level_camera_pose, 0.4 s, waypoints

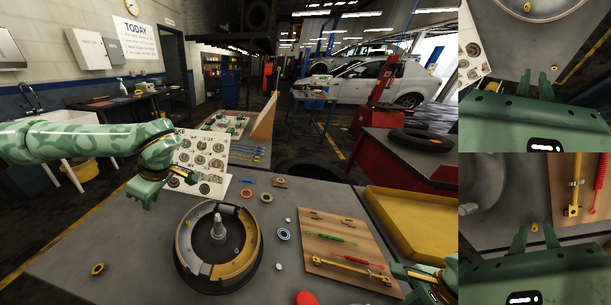R 431 509 110, 1 100 -1, 24 0 97, 32. L -211 324 287, -36 93 10, -26 0 -97, 18. Base. Head 14 31. Camera 1394, 0 51 86, 100 0 0
R608627277501600499524500597032 L447581322464593510474500403018 B500500500 E500500

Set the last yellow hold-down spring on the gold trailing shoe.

R608629277501600499523500597032
